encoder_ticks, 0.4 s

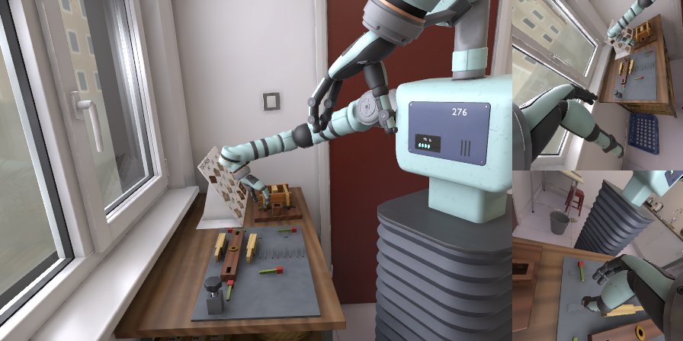R joints 18 70 -15 67 148 -142 -65, 304 -545 130, -16 -16 -97, -43 90 -8, 34, tips 13 16 104, 18 63 105, 3 63 105. L joints 102 68 -68 91 147 -85 4, 479 138 494, 0 0 -100, -34 94 0, 81, tips 13 10 103, 18 -89 104, 3 -90 105. Torso joints 317. Base. Camera 772 461 557, -40 -88 -27, -90 43 -8
2251,2840,1873,2808,3735,432,1310,34,13,16,104,18,63,105,3,63,105,3208,2820,1277,3086,3724,1081,2090,81,13,10,103,18,-89,104,3,-90,105,317,0,0,2048

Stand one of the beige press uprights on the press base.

2454,2747,1613,2805,3659,422,1195,34,13,16,104,18,63,105,3,63,105,3208,2820,1278,3086,3725,1081,2090,81,13,10,103,18,-89,104,3,-90,105,317,0,0,2048
